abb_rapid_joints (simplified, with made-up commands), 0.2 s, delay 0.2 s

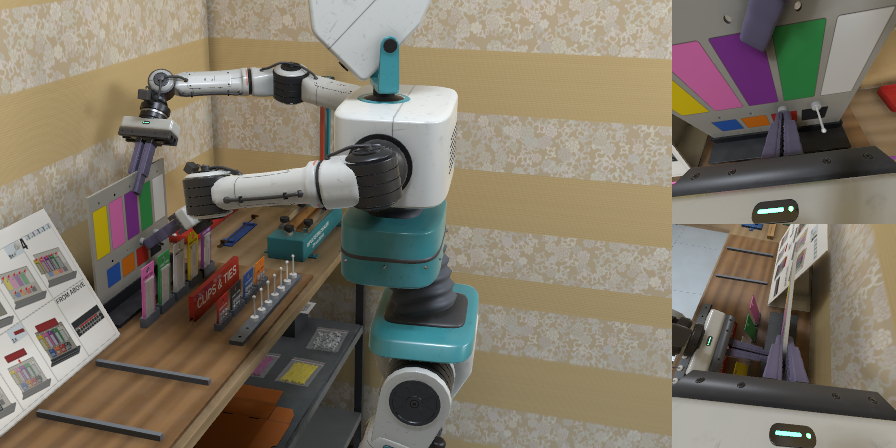R joints 99 21 -104 44 -42 73 -69, 644 -88 1054, 6 61 -79, 100 -9 0, 6. L joints 80 -2 -103 79 26 -72 94, 615 -94 926, 80 -8 -60, -9 -100 0, 3. Torso joints 392. Base. Camera -162 1564 1623, 19 -92 -34, -98 -21 1
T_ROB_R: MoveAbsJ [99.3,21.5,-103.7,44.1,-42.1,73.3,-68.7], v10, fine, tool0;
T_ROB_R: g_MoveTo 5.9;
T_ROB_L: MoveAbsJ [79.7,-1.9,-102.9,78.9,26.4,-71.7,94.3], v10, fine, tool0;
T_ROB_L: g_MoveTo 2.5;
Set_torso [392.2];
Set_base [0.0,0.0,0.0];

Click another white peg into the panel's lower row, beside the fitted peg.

T_ROB_R: MoveAbsJ [99.3,21.0,-103.8,43.3,-42.2,73.9,-68.8], v20, fine, tool0;
T_ROB_R: g_MoveTo 20.9;
T_ROB_L: MoveAbsJ [79.2,-1.8,-102.7,78.9,26.1,-71.8,94.3], v10, fine, tool0;
T_ROB_L: g_MoveTo 9.5;
Set_base [-0.2,0.0,0.0];
